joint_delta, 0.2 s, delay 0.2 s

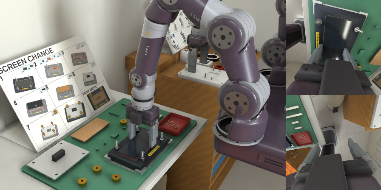R joints 0 -4 28 116 0 40 0, 345 -187 177, 0 0 -100, 0 -100 0, 94. L joints 0 19 29 117 0 14 91, 357 188 47, 0 0 -100, 100 1 0, 67. Torso joints 693. Base. Camera -127 947 682, 47 -75 -47, -84 -54 1

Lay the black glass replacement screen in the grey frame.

L499499499500499503502512 B500500500
